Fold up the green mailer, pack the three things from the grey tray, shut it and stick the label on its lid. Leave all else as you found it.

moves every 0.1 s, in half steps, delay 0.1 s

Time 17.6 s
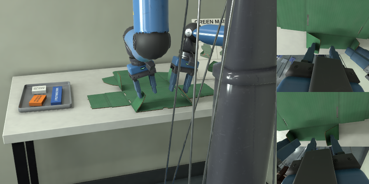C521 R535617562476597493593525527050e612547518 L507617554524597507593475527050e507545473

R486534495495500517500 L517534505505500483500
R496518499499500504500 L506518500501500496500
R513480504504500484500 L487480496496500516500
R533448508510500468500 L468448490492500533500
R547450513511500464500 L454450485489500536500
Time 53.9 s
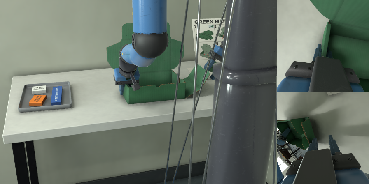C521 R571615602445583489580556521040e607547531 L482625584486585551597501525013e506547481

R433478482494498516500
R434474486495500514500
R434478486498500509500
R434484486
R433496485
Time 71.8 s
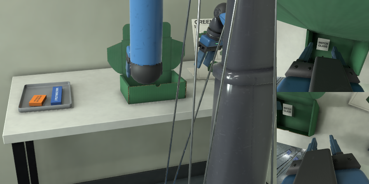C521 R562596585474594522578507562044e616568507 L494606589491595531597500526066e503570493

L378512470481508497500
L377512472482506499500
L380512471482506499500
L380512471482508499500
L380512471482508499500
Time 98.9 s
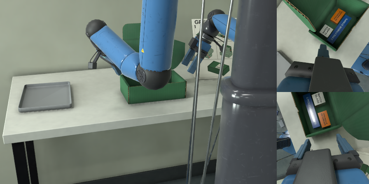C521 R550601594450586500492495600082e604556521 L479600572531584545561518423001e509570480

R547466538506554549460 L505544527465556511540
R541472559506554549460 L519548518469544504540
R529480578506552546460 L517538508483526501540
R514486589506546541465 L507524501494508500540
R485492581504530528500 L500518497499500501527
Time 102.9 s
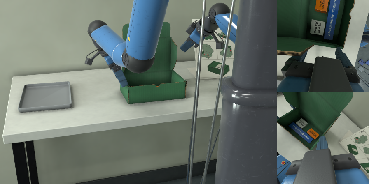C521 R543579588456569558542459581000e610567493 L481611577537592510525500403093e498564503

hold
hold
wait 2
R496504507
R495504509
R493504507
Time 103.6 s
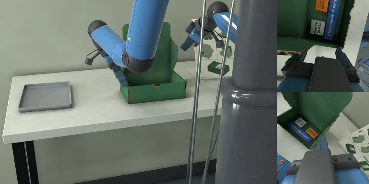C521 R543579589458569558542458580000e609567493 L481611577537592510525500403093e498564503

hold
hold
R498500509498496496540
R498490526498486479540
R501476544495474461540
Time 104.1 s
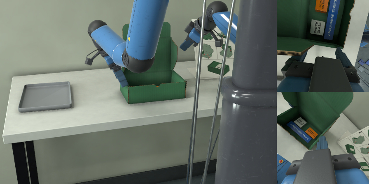C521 R543579590459571557538457582000e608567494 L481611577537592510525500403093e498564503

R503468559493464445540
R503464571492460438540
R498464582492462441537
R488472587494468451500
R465486574496480469500
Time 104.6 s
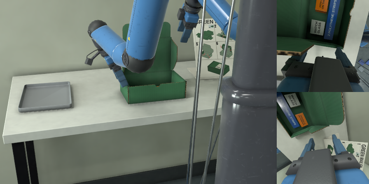C521 R543569608483589543486455588069e593553520 L481611577537592510525500403093e498564502

R439500552
R420506519
R413504494
R416504483
R428502483
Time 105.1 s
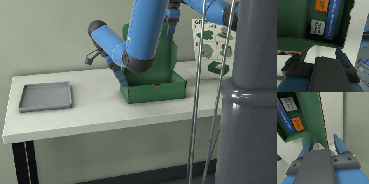C521 R525568615489591541477458588070e579538531 L481611577537592510525500403093e498564502

R459502492
R486504501
R496504504
hold
R497504503500500500460
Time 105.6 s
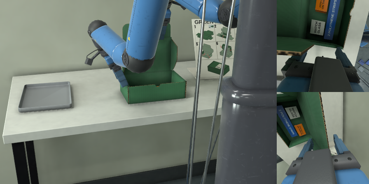C521 R518568612489591541477458588070e574535530 L481611577537592510525500403093e498564502

R499504501500500500460
R499504499501500501460
R500506497
R500508494501500499460
R500508494501500499460
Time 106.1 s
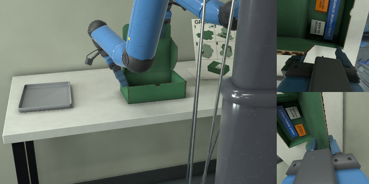C521 R518569611488590542477457587042e575537529 L481611577537592510525500403093e498564503

R500510494503500500470
R500510494
R500510494506500503500
R497506503524500506500
R497506506542500511500
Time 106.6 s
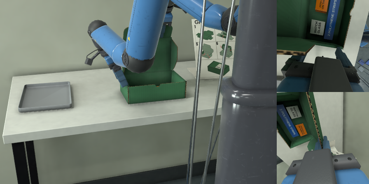C521 R519570608488588546478452585006e577541526 L481611577537592510525500403093e498564503

R497508506550500513500
R496508507553500513500
R496510510552500515500
R498510511550502513500
R498510511550502513500
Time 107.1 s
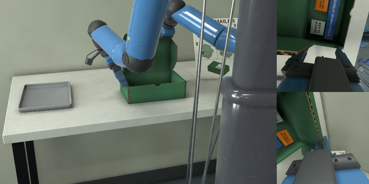C521 R519571609478555581486417554006e586556509 L481611577537592510525500403093e498564503

R498510511550502513500
R499510510544502511500
R499510510540502510500
R498510511537500510500
R499510510533500508500
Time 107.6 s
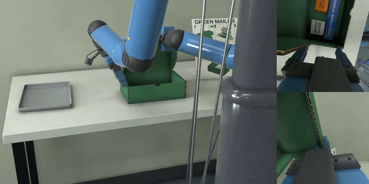C521 R519573610475513596497401513006e593562501 L481611577537592510525500403093e498564503

R498510509529500507500
R498508509517500505500
hold
R497506506500500500500
hold
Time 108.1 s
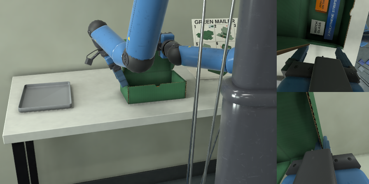C521 R518573610475495597501400495006e591561502 L481611577537592510525500403093e498564503

hold
R501504499493500499540
R504504490487500496540
R505504483483500495540
R505506483477500495540
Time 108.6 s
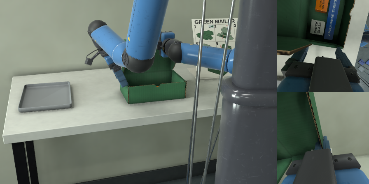C521 R519573608475501597500400501006e593562500 L481611577537592510525500403093e498564503

R498514490470496494540
R487518499464492492540
R482522502459490492540
R481528497450490492540
R481532488442488490535
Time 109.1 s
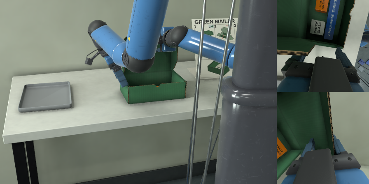C521 R518577606471534589492406533067e594563499 L481611577537592510525500403093e498564503

R478528483436486490500
R478518480433486493500
R479510481430488493500
R479502484430492490500
R485498478440496489500
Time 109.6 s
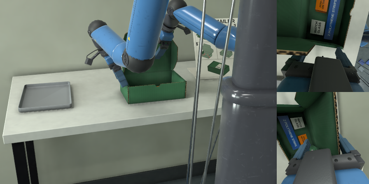C521 R513581600467580550479442579094e586555512 L481611577537592510525500403093e498564503

R491502468451500488500
R502504456458502489500
R510500444460500490500
R514502440460500490500
R516506438458500489500
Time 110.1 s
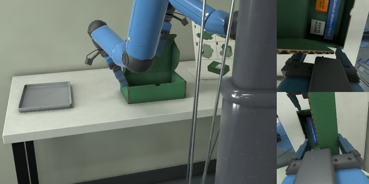C521 R513581587475596511475483595094e579544523 L481611577537592510525500403093e498564503

R516516438457500488500
R514526443454500488500
R509536457457500488500
R505540477461500489500
R497540503474500493500
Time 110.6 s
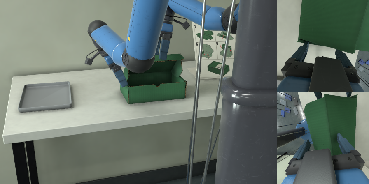C521 R517586572486595473475523594094e577540527 L481611577537592510525500403093e498564503

R491536527
R492530533504500501500
R493526526513500504500
R495526520520500505500
R494526519522500506500
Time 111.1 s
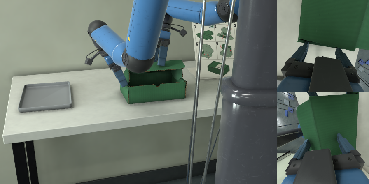C521 R516594577486595472475524594094e574531533 L481611577537592510525500403093e498564503

R492528520522500506500
R492528520523500505500
R492528520522500506500
R491524522519500506500
R494518519513500504500
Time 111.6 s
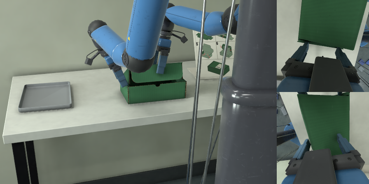C521 R515601581481598490474505597094e577540527 L481611577537592510525500403093e498564503

hold
hold
hold
R497508503 L500524500
R497512500 L500526500
R499516499 L500528500
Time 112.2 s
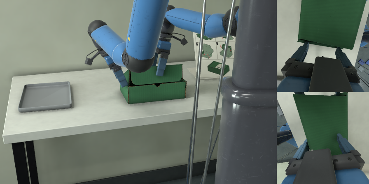C521 R515602582480598494474501597094e578542526 L481611577537592510525500403093e498564503

R500516494 L500530500
R503512481
R507504466
R509500454
R509496454
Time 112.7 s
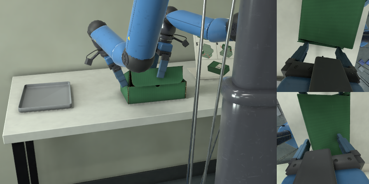C521 R516603579479598497475498597094e581547521 L481611577538592510524500403093e498564503

R504510471
R501528487
R500536494
R500534497
R497528500
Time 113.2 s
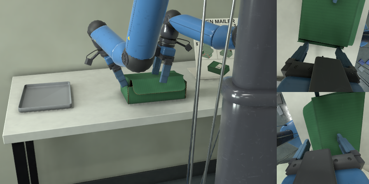C521 R518606571479598495474499597094e584551516 L481611577538592509524500403093e497564503

R497522503
R497520503
R497522503
R497522503
hold
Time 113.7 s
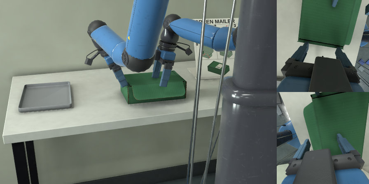C521 R518609571479598497474498597093e584552515 L481611577537592509524500403093e497564503

hold
R499498499490500496500
R500474494483500495500
R500456494477500495500
R498448496473500494500
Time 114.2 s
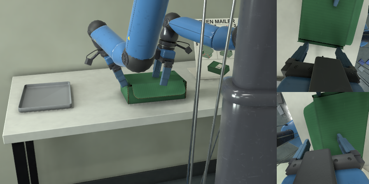C521 R518606570481598492475502597094e583551516 L481611577538592509524500403093e497564503

R499446499471500493500
R497446503476500494500
R496450507478500494500
R496454510478500494500
R496472510
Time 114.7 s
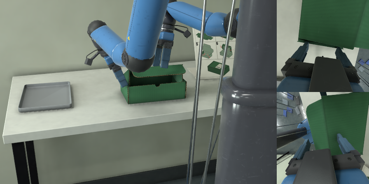C521 R518591569486595471476525594094e578541526 L481611577538592509524500403093e497564503

hold
hold
R496502504
R496504504
R494510503511500502500
R496516502523500505500
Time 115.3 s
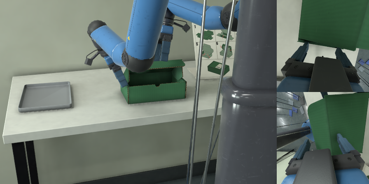C521 R518587570487593466476530592094e576538529 L481611577538592509524500403093e497564503

R496522499531502507500
R494522500534502510500
R493516507522502506500
R494510519509500502500
R491514524511500502500
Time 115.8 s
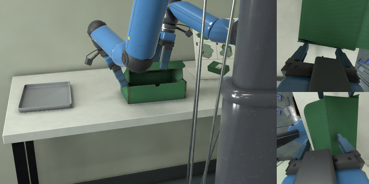C521 R518591569480598491476505597094e582549518 L481611577538592509524500403093e497564503

R493522526519500503500
R491528524523500505500
R493532526523500505500
R491532527522500506500
R491536530520502505500
